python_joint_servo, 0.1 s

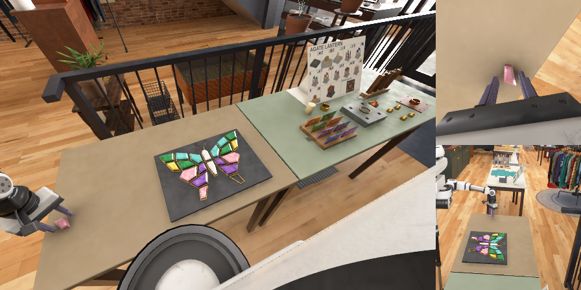R joints -99 93 95 104 88 84 136, 581 364 23, 0 0 -100, -63 77 0, 42. Torso joints 626. Base. Camera 241 -31 573, 59 -26 -76, -40 -92 0
arm.servo_j([-1.719, 1.627, 1.665, 1.813, 1.538, 1.468, 2.368])
arm.gripper.move(0.042)
torso.move(0.626)
base.move(0.000, 0.000, 0.000)

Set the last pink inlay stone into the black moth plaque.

arm.gripper.move(0.011)
